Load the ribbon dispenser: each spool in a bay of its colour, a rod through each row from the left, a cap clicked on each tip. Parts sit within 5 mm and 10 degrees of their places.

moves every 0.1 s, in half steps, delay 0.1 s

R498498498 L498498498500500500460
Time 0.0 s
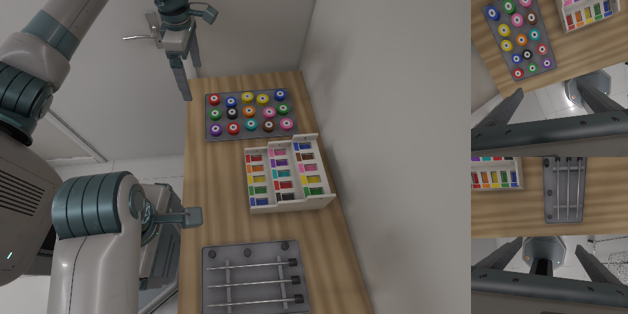C562 R463628267500600500489500401128e464574183 L464623380500600500489500401128e406573439

L498504502502502508460
L502514510504504520460
L506530519507508533472
L510550527509510541500
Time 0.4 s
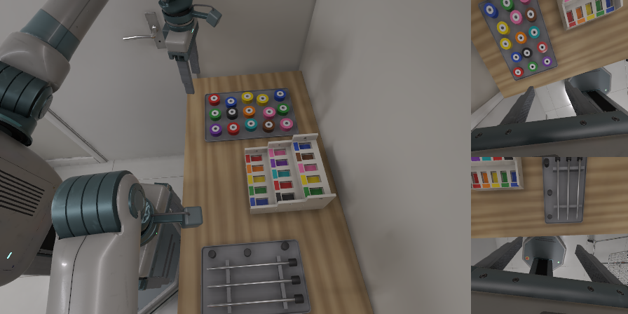C562 R463628267500600500489500401128e464574183 L465625381492600501487500401060e410571438

L513570534511512545500
L514586540512510547500
L516600546512510547500e588490459
L514610548509510545500e593502454
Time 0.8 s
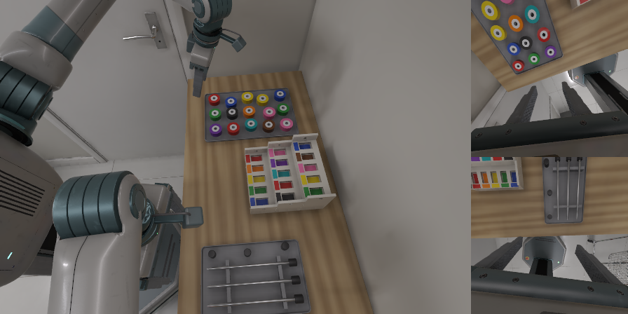C562 R463628267500600500489500401128e464573183 L468638387467594508481502402060e422568433

L514618548509512545500e601510446
L514622546511512543500e610526438
L515622544511512545500e616538429
L512620538511512545500e618552420
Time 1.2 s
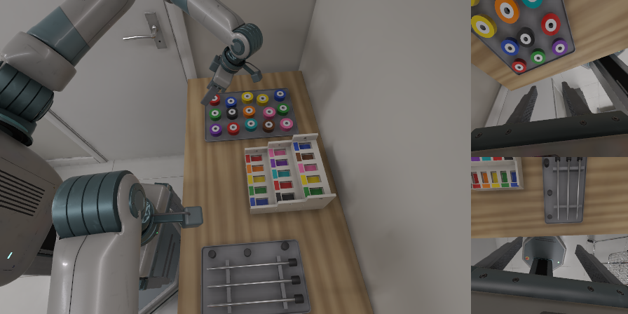C562 R463628267500600500489500401128e464573183 L470657395445582516475501403060e438571424

L510614531510510541500e612574420
L506606521510510537500e593594428
L503582514508508527500e568584443
hold
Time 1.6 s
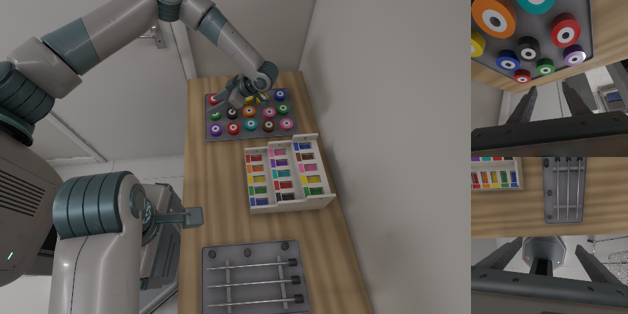C562 R463628267500600500489500401128e464574183 L472675399429566523470500405060e454583412

hold
L498502498
hold
hold
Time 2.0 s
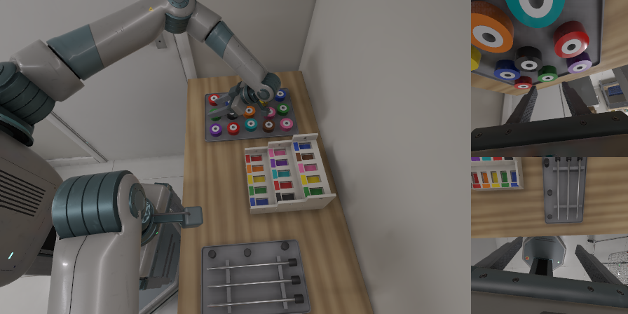C562 R462628267500600500489500401128e464573183 L472677400427564524469500405060e455586411

L500498498500500500500
hold
L500506498
L500518498
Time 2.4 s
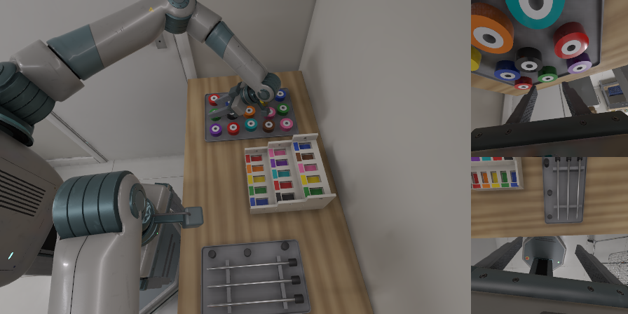C562 R463628267500600500489500401128e464574183 L472678400427564524468500405060e455586410

L502530498
L500536498
L500536498
L498534498
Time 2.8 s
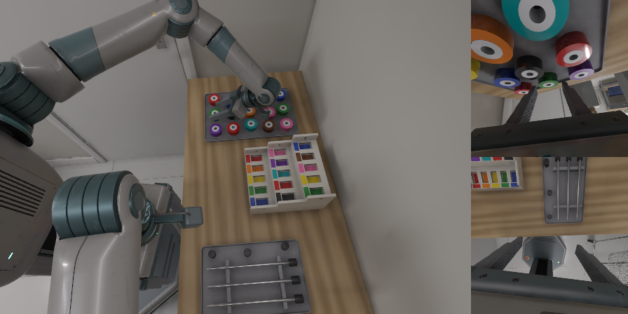C562 R463628267500600500489500401128e464574183 L473683400427564524468500405060e457590409

L498526498
hold
hold
hold
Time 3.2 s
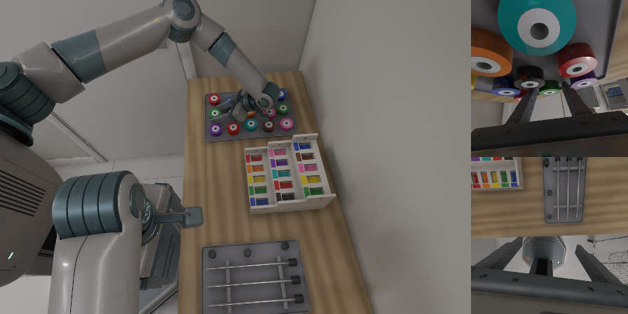C562 R463628267500600500489500401128e464574183 L473687400427564524469500405060e458592408

L498498498500500500486
hold
hold
hold
L500490498500500498495
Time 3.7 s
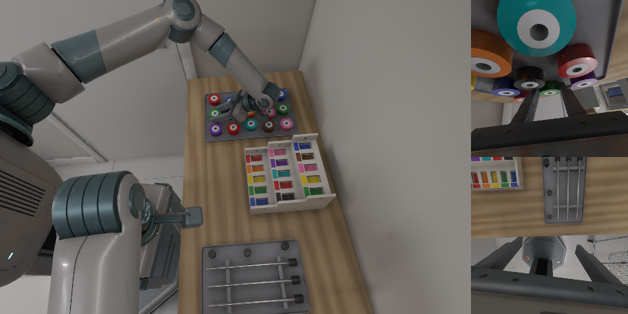C562 R463628267500600500489500401128e464574183 L473687400427564524469500405049e458592408

L506462491495504495500
L514430481488508490500e487454515
L528414466478514484500e481438518
L537412453473520479500e476440521
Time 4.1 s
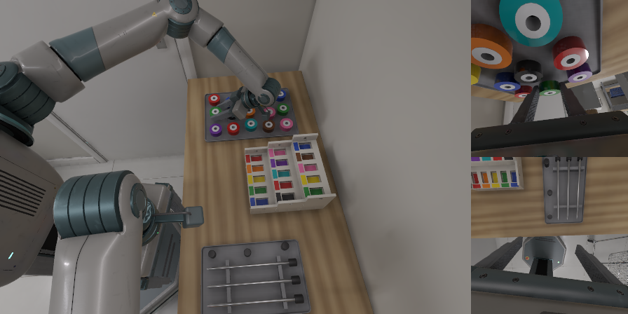C562 R463628267500600500489500401128e464573183 L475679397431569523465496406049e455586411

L549422441468524476500e482452514
L559426431466524472500e488458509
L570432422464524473500e496462499
L578436412464524473500e506466489
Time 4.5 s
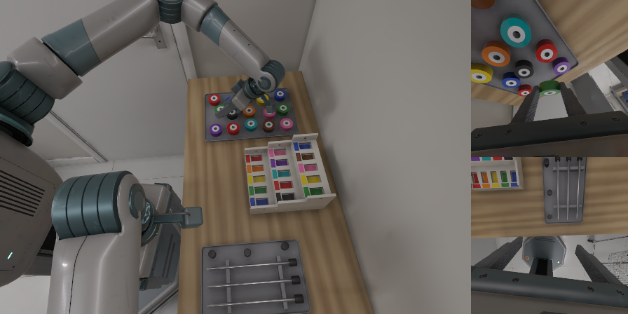C562 R463628267500600500489500401128e464573183 L484667387444581518452486413049e452578413

L584440403464526473500e516472478
L591444395463526471500e525476470
L596448390463526471500e530482465
L599452388463524471500e533484461
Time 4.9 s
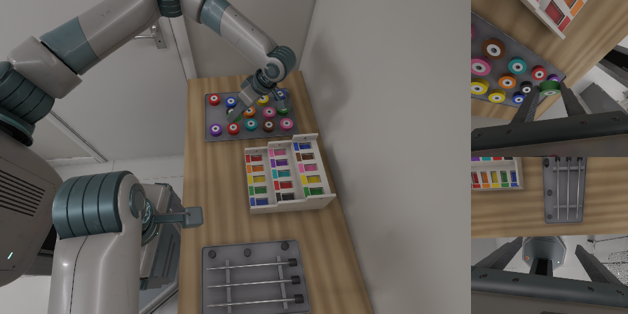C562 R463628267500600500489500401128e464573183 L498658372459591507437478425049e455574409

L600456383465524470500
L602462383465524470500
L604466380465524470500
L604472382463524471500
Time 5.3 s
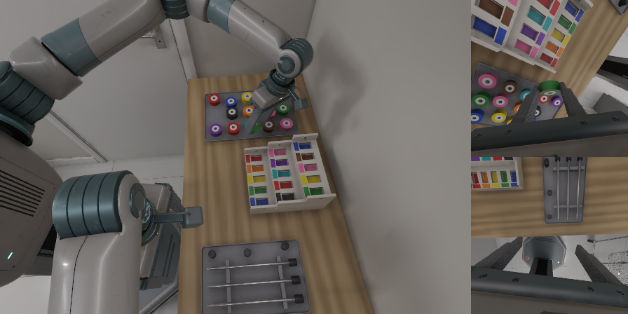C562 R463628267500600500489500401128e464573183 L514652353474596494425475439049e461572402

L604478382463524471500e544516444
L603482385463524471500e543518442
L599486388463524471500
L596490390463524471500
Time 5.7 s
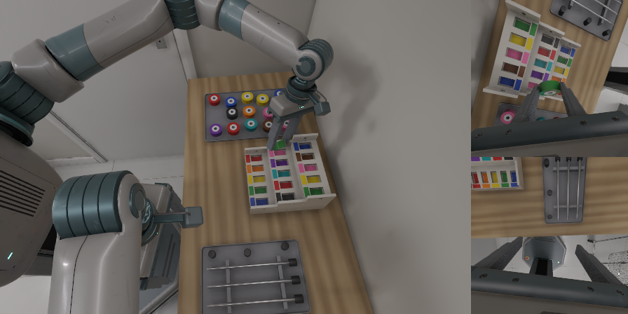C562 R463628267500600500489500401128e464573183 L531649335486596477414476455049e467575394

L589498398463524471500
L583504405463526469500
L574510413465524468500
L568516423465524468500e521554465
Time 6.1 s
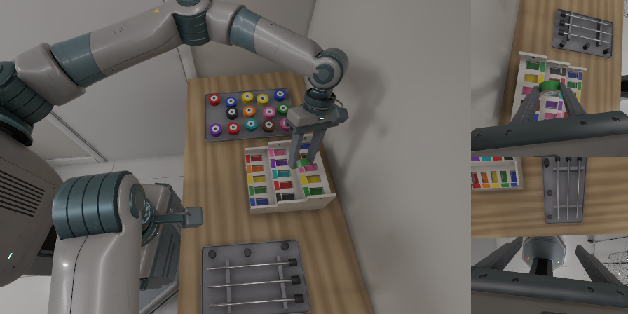C562 R463628267500600500489500401128e464573183 L545649319496591459405483472049e472582387

L558522433463524471500
L548528445463524471500
L535536460468522474500
L523538473473518477500
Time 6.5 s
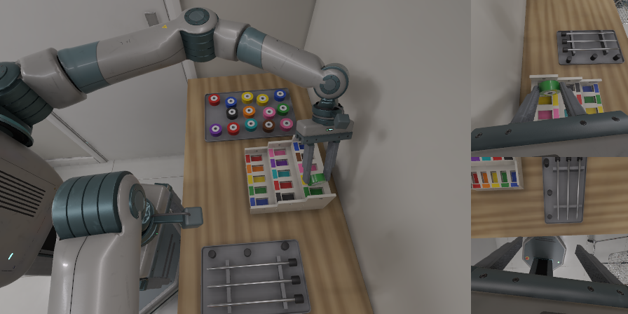C562 R463628267500600500489500401128e464573183 L554654310502582442401494488049e474591384

L513528483
hold
hold
L495498497500500498500
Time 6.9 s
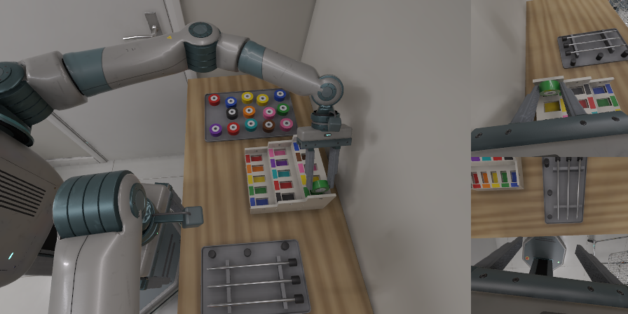C562 R463628267500600500489500401128e464573183 L556657308505577436400500492049e473597383

hold
hold
L498498498
L498502498
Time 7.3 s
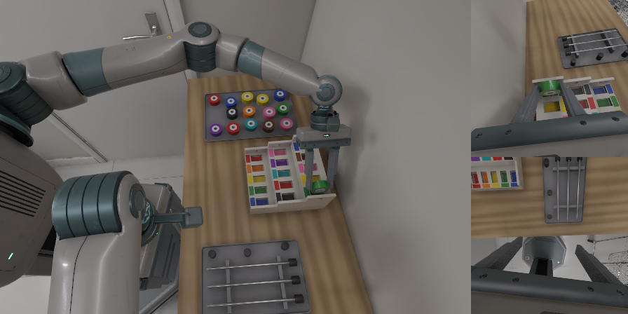C562 R463628267500600500489500401128e464573183 L555658308505577436400500492049e473597384

L499506496
L499510496498502500500
L499512496
L497512496
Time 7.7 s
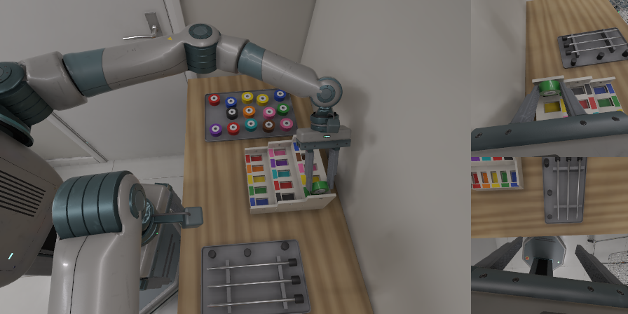C562 R463628267500600500489500401128e464573183 L556659308504576435400500493049e473598383

L498512498
L496510499
hold
hold
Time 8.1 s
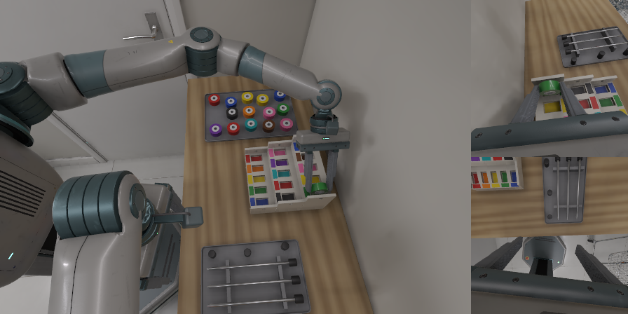C562 R463628267500600500489500401128e464573183 L556661308504576435400500493049e473600383

L498500498
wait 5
L495496497
hold
hold
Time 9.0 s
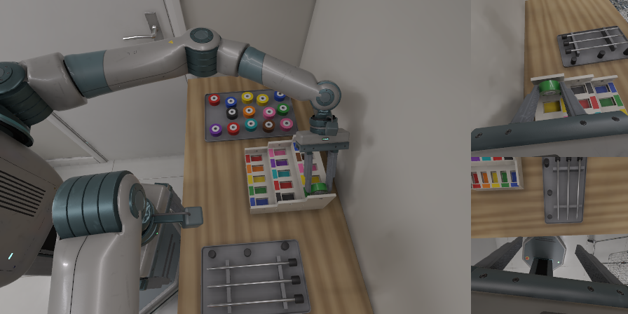C562 R463628267500600500489500401128e464573183 L555662307504576435400500493049e473600383

L495496497
hold
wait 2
L496498499500500500510
L496498499500500500506
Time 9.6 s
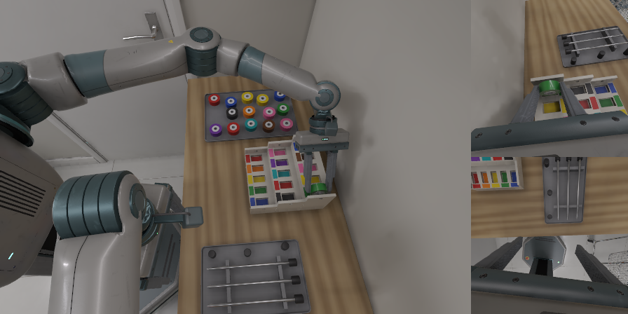C562 R463628267500600500489500401128e464573183 L555661307504576435400500493050e473600383

hold
L498496498
L497486505504502497500
L495466515511508492500
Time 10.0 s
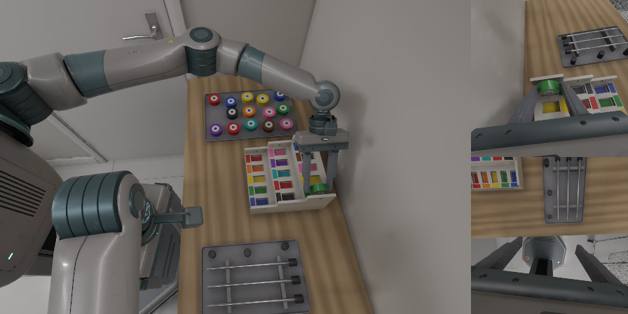C562 R463628267500600500489500401128e464573183 L555661307504576435400500493055e473600383

L494452528519516484500e498454509
L491450537526524478500e498444509
L491456545530528475500
L491464553533530473500
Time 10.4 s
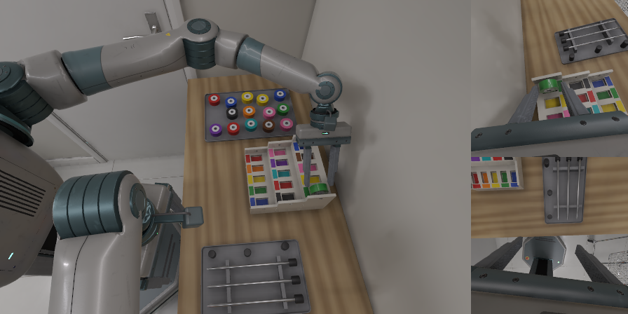C562 R463628267500600500489500401128e464573183 L555655312506582443400509502055e472592386

L490470559533530473500
L489474566533530473500
L486478570533530473505
L487480574533530471500
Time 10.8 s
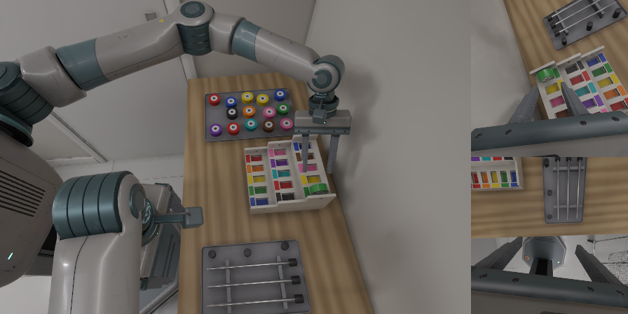C562 R463628267500600500489500401128e464573183 L553651321511589456405522521057e470585391

L486486579533530471500e474468540
L486488582533530471500
L485492585533530473500
L485496587535530472500
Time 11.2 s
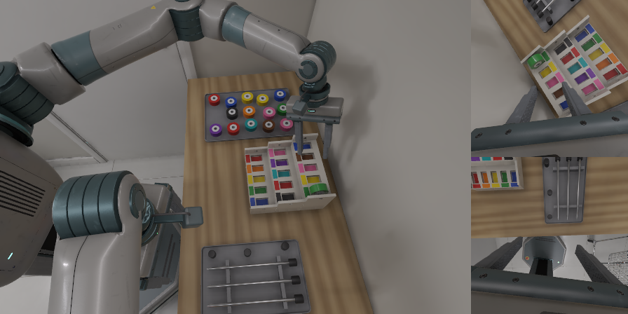C562 R463628267500600500489500401128e464573183 L552649334520593470414531541060e464580399

L486502589535530472500
L486506589533530473500
L484510589533530473500e454496552
L483512587533530473500
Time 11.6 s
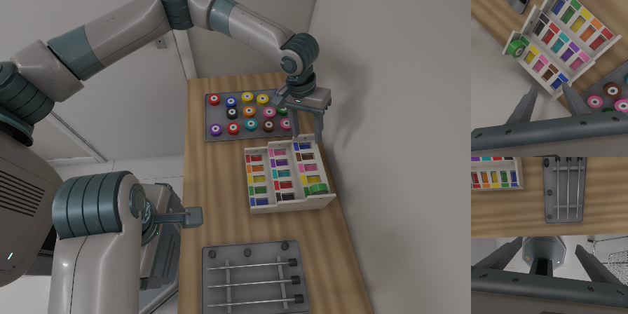C562 R463628267500600500489500401128e464573183 L550650348530594484428534560060e457579408

L485516585533530473500
L484522583533530473500
L486528581533532473500
L486532579533532471500
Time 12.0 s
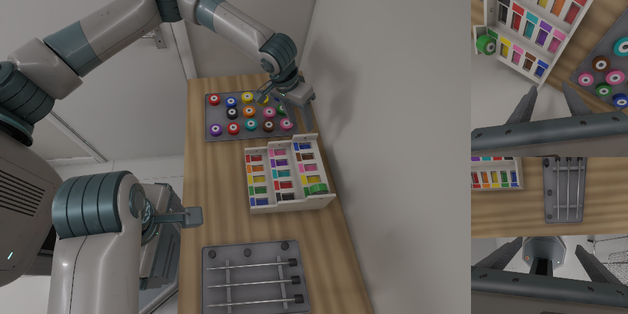C562 R463628267500600500489500401128e464573183 L548653362543590494444531577060e449581417

L487536574533530471500
L486540568533530471500
L488542562533530471500
L489548555533530473500
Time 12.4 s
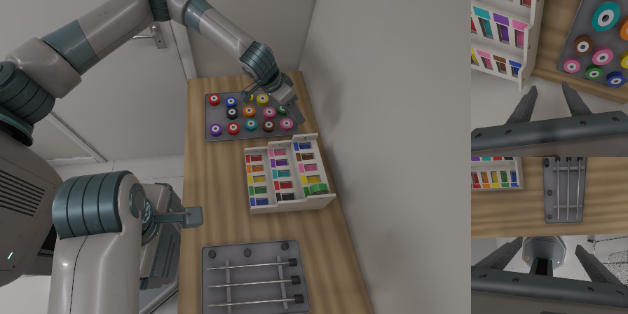C562 R463628267500600500489500401128e464573183 L546659375557582501463524590060e440585424

L492552549533530473500
L492558540533530473500
L492564532531528473500
L492572522528526476500e487540507
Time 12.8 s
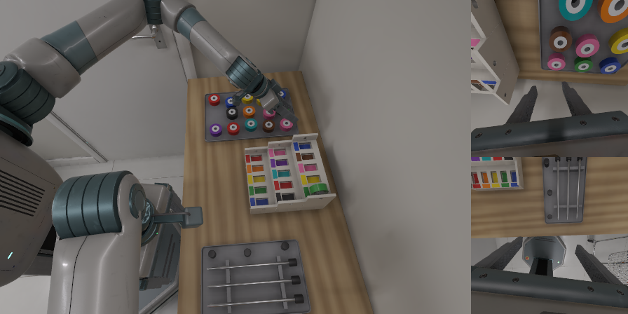C562 R463628267500600500489500401128e464574183 L545668383569572505482511598060e434591428

L493562514521520481500
L495540505514512487500
hold
L498504498502502498500
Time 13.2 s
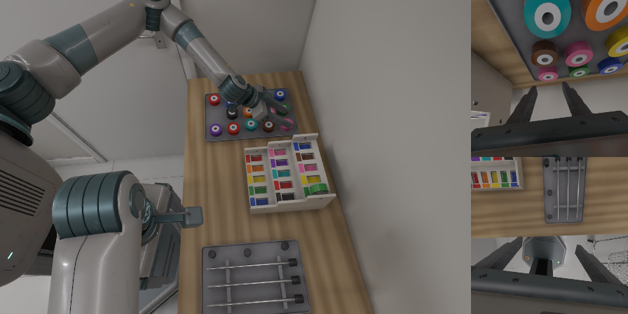C562 R463628267500600500489500401128e464574183 L545677385576565505492501600060e433596429

hold
hold
hold
hold
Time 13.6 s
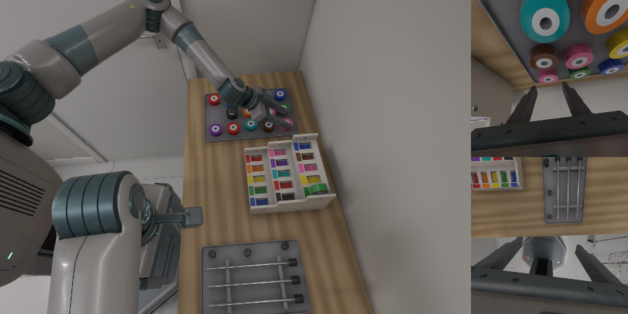C562 R463628267500600500489500401128e464574183 L545678385576564505493501600060e433596429

hold
L500496500
L500494500
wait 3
L500510500502500500500
L500524500
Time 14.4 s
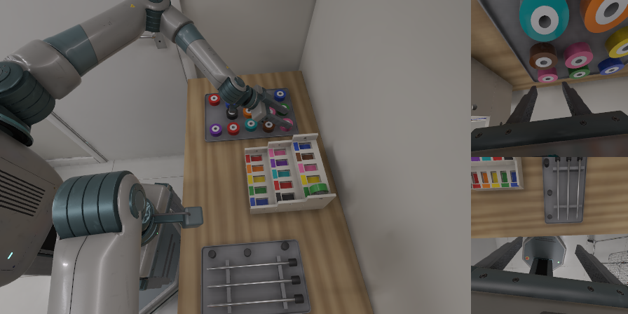C562 R463628267500600500489500401128e464574183 L545678385576564505493501600060e433596429

L500536500
L500538500
L500536498
L498532498
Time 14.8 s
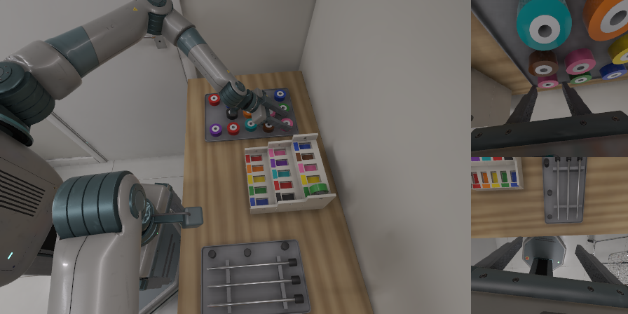C562 R463628267500600500489500401128e464574183 L545683386576564505493500600060e435599427

L498520498
L498510498
hold
hold
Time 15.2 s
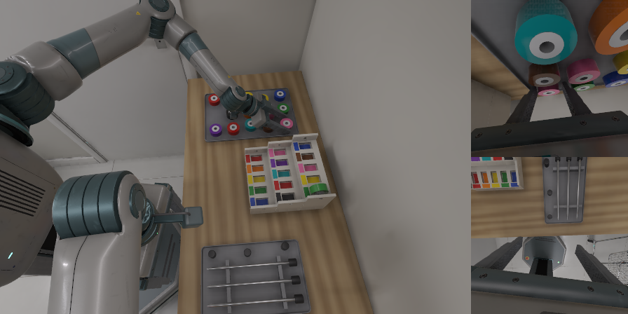C562 R463628267500600500489500401128e464574183 L545687386577564505493500600060e435600427

hold
L498500498500500500486
hold
hold
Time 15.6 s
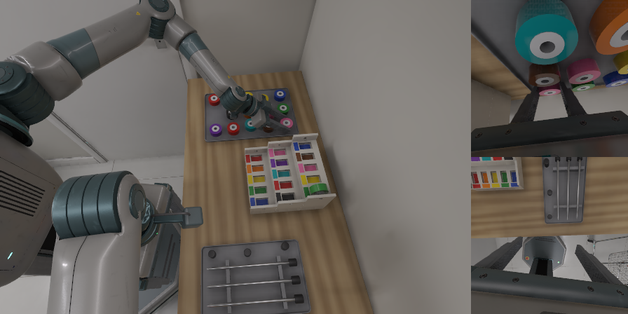C562 R463628267500600500489500401128e464574183 L545687386577564505493500600049e435600427

hold
L497482496498498502495
L498452492495494505500
L501424485488486511500
L501414477479480519500
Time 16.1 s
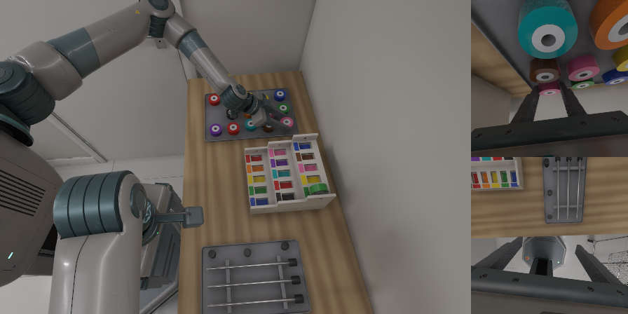C562 R463628267500600500489500401128e464574183 L546682385575566506490502599049e435597427

L502418471474474524500
L503426465471472526500
L504430458469472527500
L503432454469472527500
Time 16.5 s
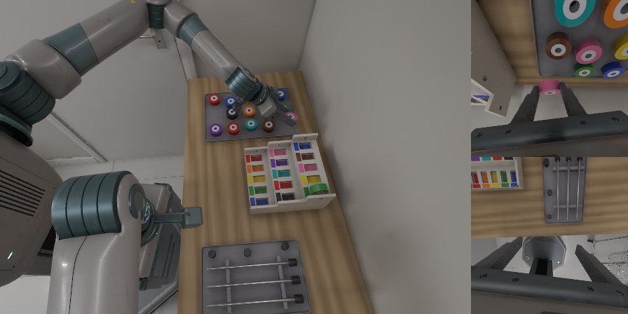C562 R463628267500600500489500401128e464574183 L546670380565576505475515596049e438590425

L504434450467472527500e541456469
L505436444469472527500
L504440442469470527500
L505444438469470527500
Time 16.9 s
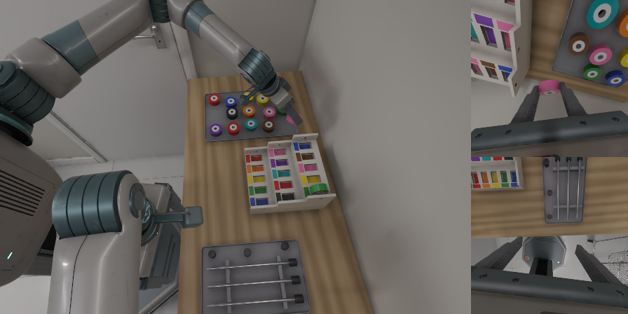C562 R463628267500600500489500401128e464573183 L547660372552585500457526587049e444583421

L505448438469470527500
L507450435469472527500
L507454433469472527500
L506458431469472527500
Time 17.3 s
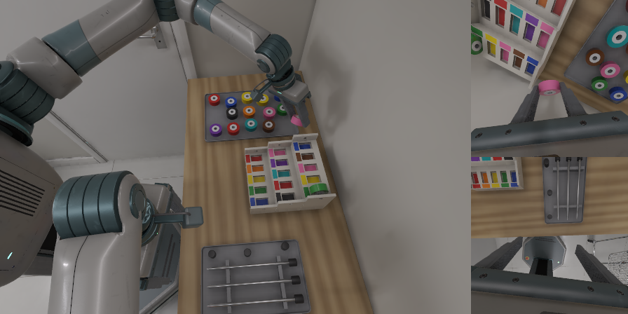C562 R463628267500600500489500401128e464573183 L549652363539592492440532573049e451580414

L506462431469470527500
L506466431469470527500
L508470431469470527500e541494451
L507476433469472527500e541498451
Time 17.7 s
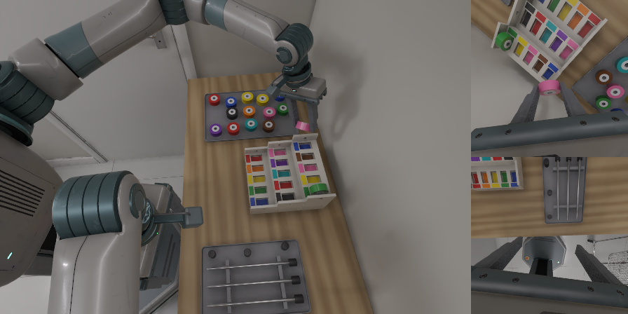C562 R463628267500600500489500401128e464573183 L550647352527595482424532556049e458578407

L507480435468472525500e539502453
L507486435468472525500
L505492438468470525500
L506498442469470527500
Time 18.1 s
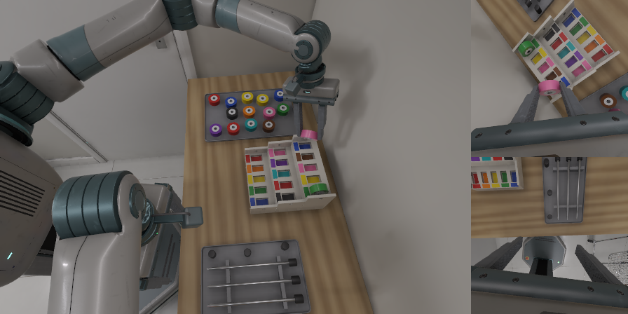C562 R463628267500600500489500401128e464573183 L552645342517594469412529538049e463579401

L505504444469470527500
L506510450469470527500
L504514452468472525500
L504522458468470525500
